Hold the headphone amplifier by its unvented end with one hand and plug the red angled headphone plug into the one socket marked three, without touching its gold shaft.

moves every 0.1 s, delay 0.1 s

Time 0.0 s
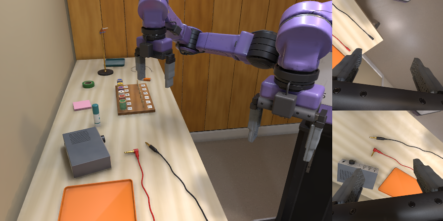C528 R492582449500600500581500442094e522567517 L555581364500600500581500442094e637510373

hold
R500503500 L500503500
R500510500e500509500 L500510500e500509500
R500519500e500518500 L500519500e500518500
R500526500e500526500 L500527500e500525500
R500529499e500528500 L500529500e500527500
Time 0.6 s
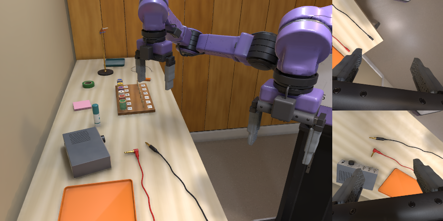C528 R492585450500600500581500442094e522570517 L555584364500600500581500442094e637512373

R500527500e500527500 L500527500e500527500
R501521500e499523499 L501520500e501524500
hold
hold
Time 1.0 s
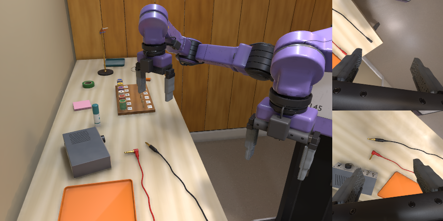C528 R492594449500600500581500442094e522579517 L555593364500600500581500442094e637521373

hold
hold
R498506500500496500495
R495512499500492500484
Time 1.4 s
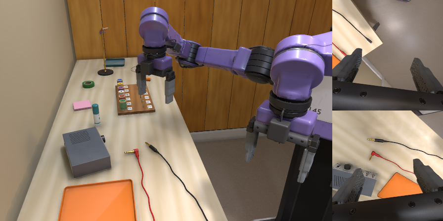C528 R492595449500600500581500442094e522580517 L555593364500600500581500442094e637523373

R491521499500486500500e503503504
R488528499500481500490
R486533499500478500500
R486535498500477500489
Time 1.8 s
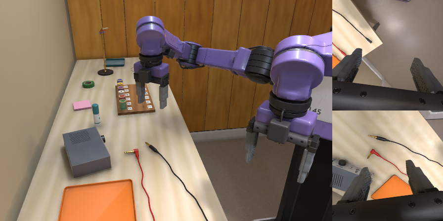C528 R489602449500600500590500456068e523581518 L555594364500600500581500442094e637523373

R485536498499476500500
R485536498499476500489
R486535499499475501500
R487534499500475501489
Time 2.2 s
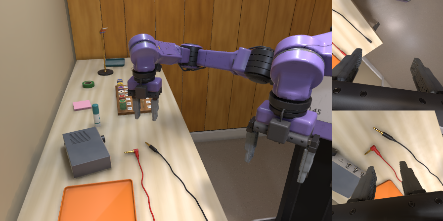C528 R484614449501600500598499482046e523583518 L555594364500600500581500442094e637523373

R487534499500476501500
R488534499500477500500
R487540499499480500500
R486546499499484500500
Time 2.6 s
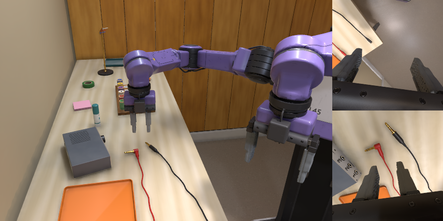C528 R480625448500600500600500510035e524584518 L555594364500600500581500442094e637523373

R488544499499488501500
R491537499500492501500
R495523499
hold
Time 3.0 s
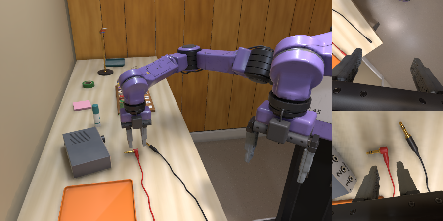C528 R476639448500600500597500524035e523584518 L555594364500600500581500442094e637523373

R499503500
hold
hold
R500500500
R501504500
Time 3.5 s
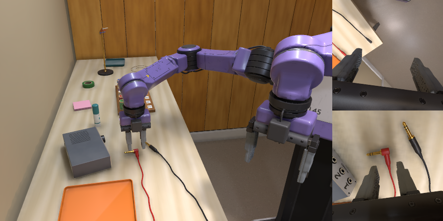C528 R475641448500600500597500524035e523584517 L555594364500600500581500442094e637523373

R501511500500501500500
R501517500
R501519501
R500518500
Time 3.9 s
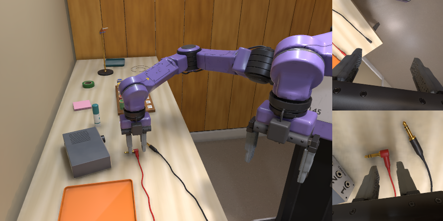C528 R476645448500600500597500524035e523584517 L555594364500600500581500442094e637523373

R501518500
R501514500
hold
hold
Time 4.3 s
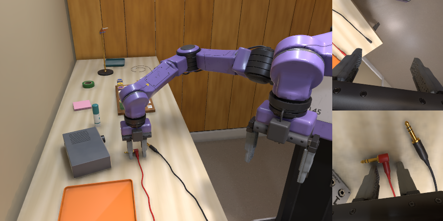C528 R476650448500600500597500523035e522585517 L555594364500600500581500442094e637523373

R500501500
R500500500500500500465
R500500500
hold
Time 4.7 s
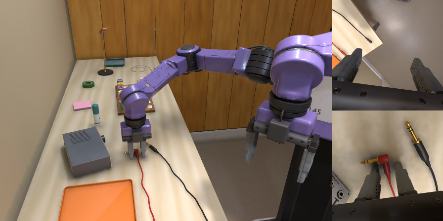C528 R476651448500600500597500523015e522585517 L555594364500600500581500442094e637523373

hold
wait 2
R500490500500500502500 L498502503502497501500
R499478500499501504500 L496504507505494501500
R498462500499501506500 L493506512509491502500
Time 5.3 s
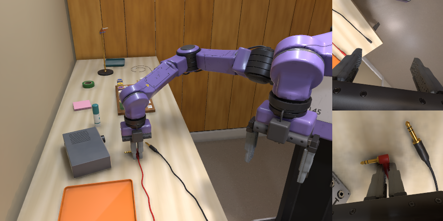C528 R476650448499600500597501523011e523585517 L555594364500600500582500442094e637523373

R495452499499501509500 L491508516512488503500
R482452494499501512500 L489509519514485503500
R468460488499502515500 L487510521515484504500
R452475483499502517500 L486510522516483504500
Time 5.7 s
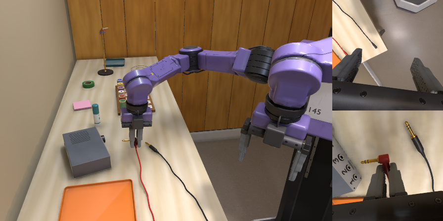C528 R474637448490599498597510522012e524586519 L552596369497599512588508453094e636525371

R442488479499502518500 L486510521516484504500
R440497479499502517500 L487509520516484504500
R443501479498501516500 L488508519515485503500
R453501483498501513500 L490507516512488503500
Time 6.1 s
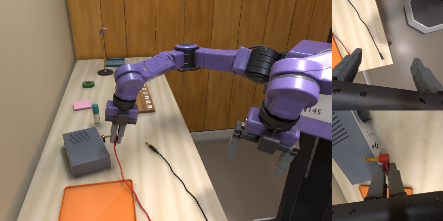C528 R457631441472596498594528520011e519580512 L548600376489595528594519473094e636527368

R464501487498501511500 L493505512509491502500
R478501492 L496503507
L498501503503497501500
hold
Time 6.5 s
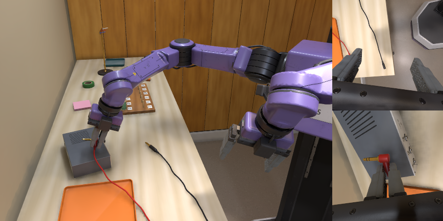C528 R443631437460592497590540518011e515576506 L545602381483591537596524487094e635529366

hold
hold
hold
hold
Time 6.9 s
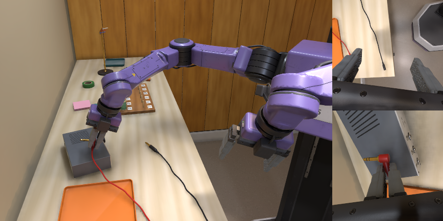C528 R442631436459591497589541518011e514576506 L545602381482591538596524488094e636529366

hold
hold
hold
hold
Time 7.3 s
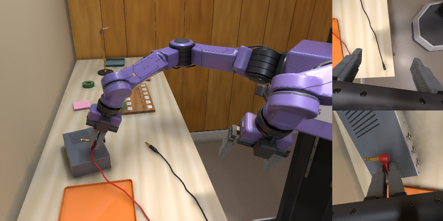C528 R442631436459591497589541518011e514576506 L545602381482591538596524488094e636529366

hold
hold
hold
hold
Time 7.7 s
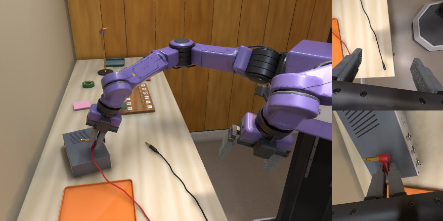C528 R442631436459591497589541518011e514576506 L545602381482591538596524488094e636529366

hold
R500505500
R500511500
R500515500
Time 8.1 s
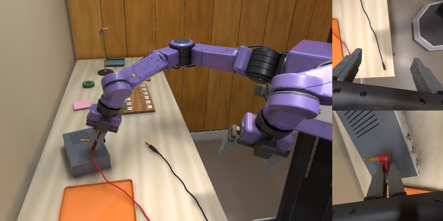C528 R442632436459591497589541518011e514576506 L545602381482591538596524488094e636529366

R500514500 L500500501500500500497
R500512500 L498501503502497501500
R500510500 L496503507505494501494
R501507501 L494505511510490502500
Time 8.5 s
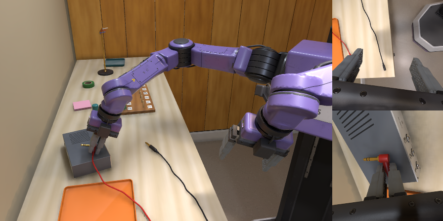C528 R442636436459591497589541518011e514576505 L544602381481590538596525490085e636529366

R502507501501499499500 L491508515513487503493
R506507503501496498500 L488509517515484503500
R512507506502492497500 L487510519516483504494
R520508510502487496500 L487509519517482504500
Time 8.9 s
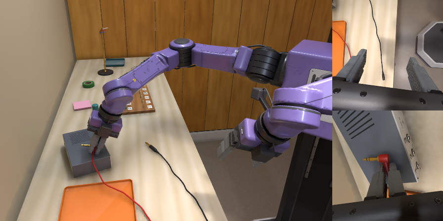C528 R443636436458591495589542520011e515576506 L542604386472584547596528508072e636530363

R524508513502483496500 L488509519517482504493
R528508514502480496500 L487509519517482504500
R532508514502479497500 L487509519517482504493
R537508513502478497500 L487509518517482504500
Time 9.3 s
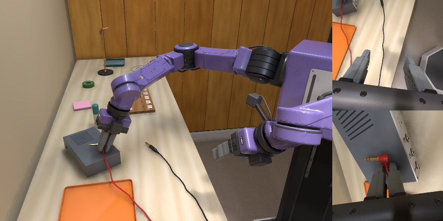C528 R450636439461592489584540537011e519581513 L538607393458572555590528533058e637533359

R541508511502478498500e527517528 L488509517517482504494
R545508506501481498500 L487509517517482504500
R549508501501484498500 L487509517517482504493
R551508494 L487509516517482504500
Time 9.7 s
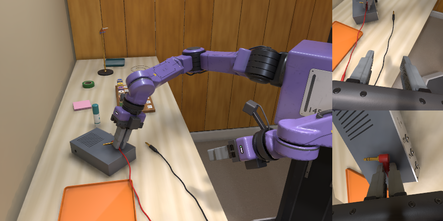C528 R463636442465591480573540556011e528588522 L533610399443558558580523556045e638538353

R551508487502498497500 L488509516517482504494
R549508480502505497500 L488509515517482504500
R547508474501510497500 L488509515517482504494
R544508470500513497500 L488509514516483504500
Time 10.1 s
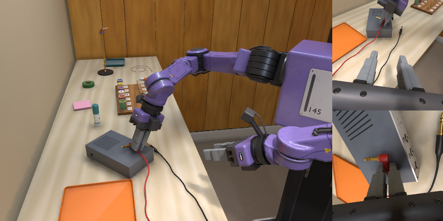C528 R478636438465592481572539557011e532589525 L529613404429545555566514574033e638550345

R541508468500515498500 L489508513515484504497
R534508471500514498500 L491507510513487503500
R525508477501511499500 L493506507510489502500
R517508485
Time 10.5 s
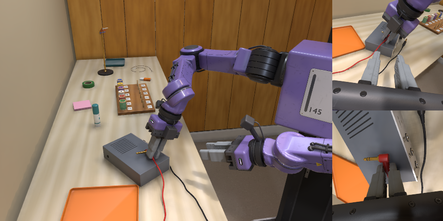C528 R490636429463592486581539544011e525586520 L526615409419533548552503586030e639571339

R511508491500503498500 L497502501
hold
hold
hold
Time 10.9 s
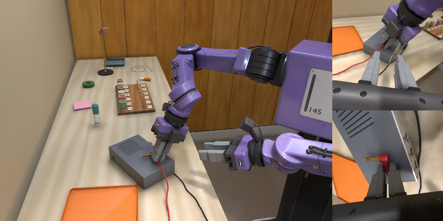C528 R493636426462592487582539541011e522583516 L526616410417531545548500588030e639579339

hold
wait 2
L498501498
hold
hold
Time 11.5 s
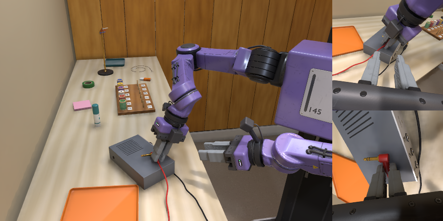C528 R493636426462592487582539541011e522583516 L525616409417531546548500588030e639579339

hold
R501497500
R502488501 L498501500
R506480505499498497500 L491504504500499500500
R511477512498495495500 L484507509
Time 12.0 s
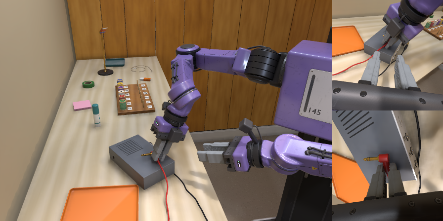C528 R493635426464592488583538541011e522584516 L525617409417531546548500588030e639579339

R521484523496491492500 L475510514500498500500
R529492532494488489500 L469513517
R535498538492486486500 L466515518500498500500
R537501540492485486500 L465515519
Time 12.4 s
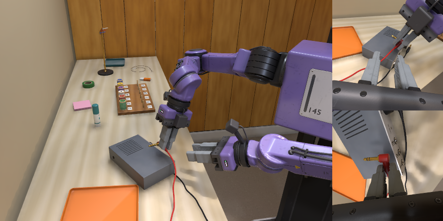C528 R500629434474594480582533548011e530590524 L516620414416531544547500588030e632582344

R533507534493487487500e558522528 L465515518500498501500
R525514526494489490500 L465515518500498501500
R513526514496493493500 L465516518500497500500
R503534504 L467516517
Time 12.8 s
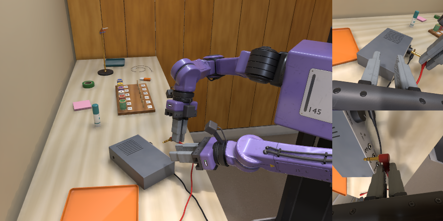C528 R510632444491595469578526557011e549599534 L505625420415531543545500589030e623586354

R497535499 L473517514500498500500
R496530497 L481518510
R497519498 L489518505
R499510498 L494517503
